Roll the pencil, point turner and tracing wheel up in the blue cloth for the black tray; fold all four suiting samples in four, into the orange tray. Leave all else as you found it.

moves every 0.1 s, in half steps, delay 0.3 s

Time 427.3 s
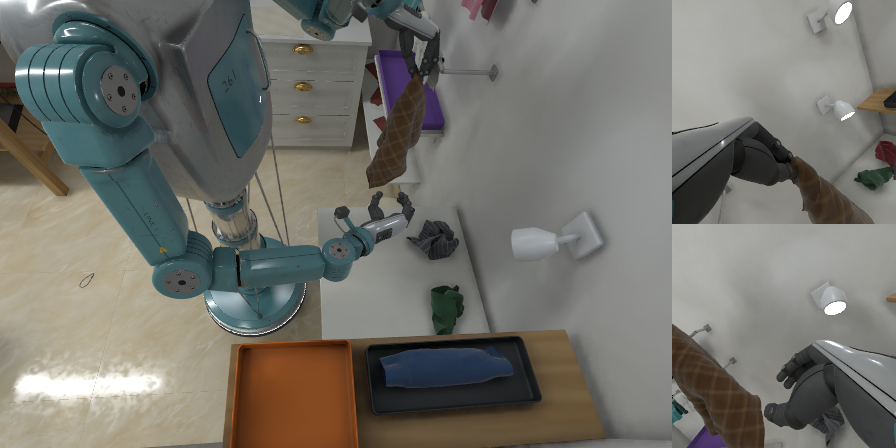C560 R545667363513524596599495488034t515522624i521572626m504571625e446646307 L554618408522594472404525511000t515459625i524450626m505451625e501628475

hold
hold
hold
hold
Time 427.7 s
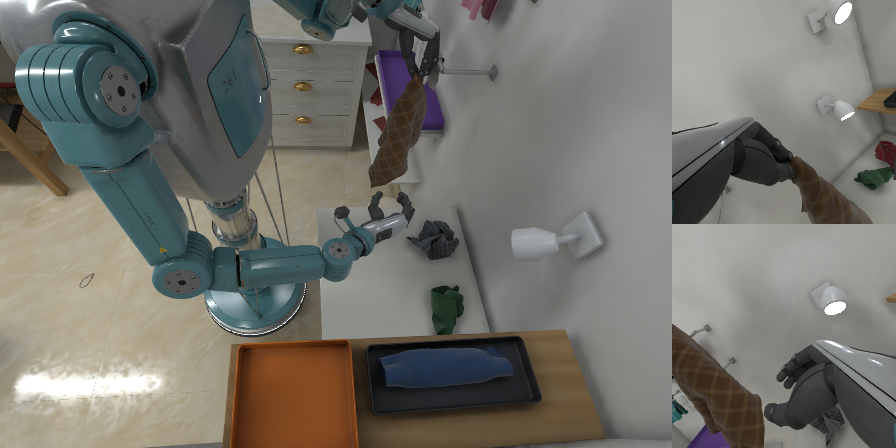C560 R545667363513524596599495488034t515522624i521572626m504571625e446646307 L554618408522594472404525511000t515459625i524450626m505451625e501628475

hold
hold
hold
hold
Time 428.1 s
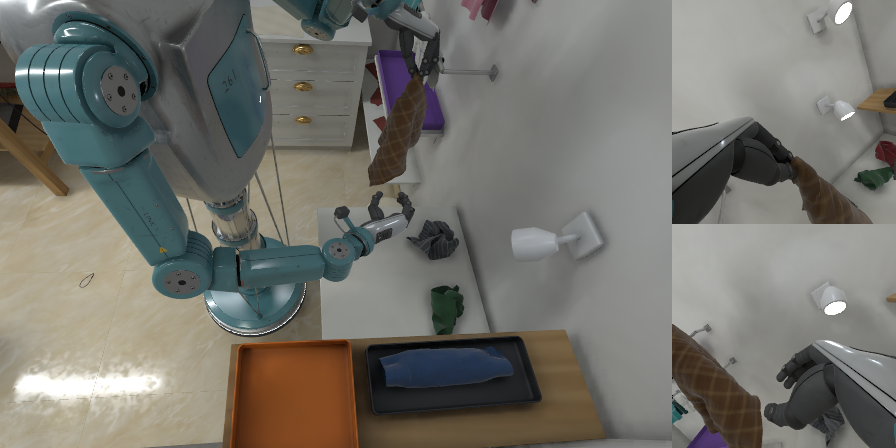C560 R545667363513524596599495488034t515522624i521572626m504571625e446646307 L554618408522594472404525511000t515459625i524450626m505451625e501628475

hold
hold
hold
hold
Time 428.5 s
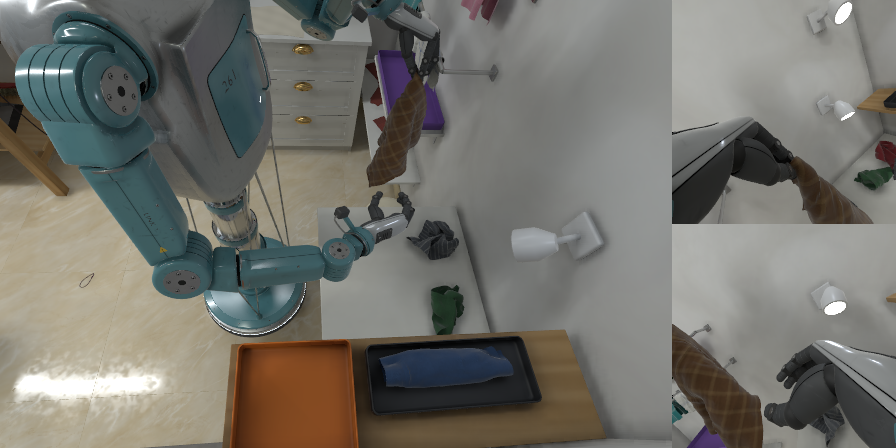C560 R545667363513524596599495488034t515522624i521572626m504571625e446646307 L554618408522594472404525511000t515459625i524450626m505451625e501628475

hold
hold
hold
hold
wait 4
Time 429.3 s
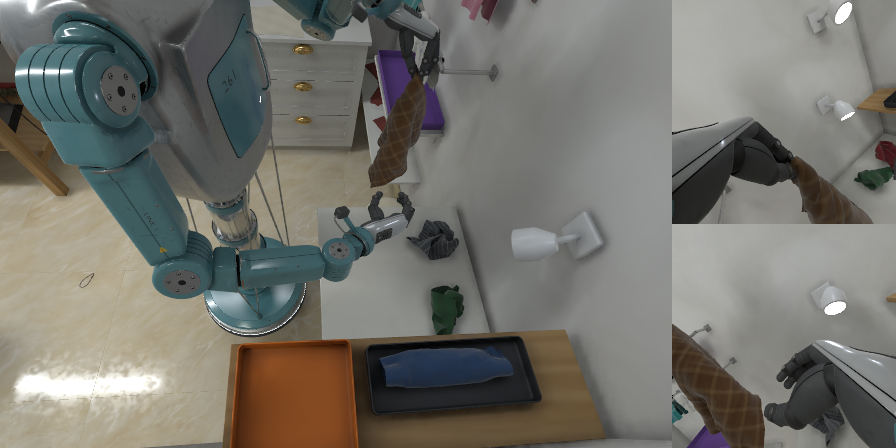C560 R545667363513524596599495488034t515522624i521572626m504571625e446646307 L554618408522594472404525511000t515459625i524450626m505451625e501628475

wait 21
L498500501501512497500
L496500502502526495500
L497500503502532495500
L497502503500534496500
L496502502500534496500
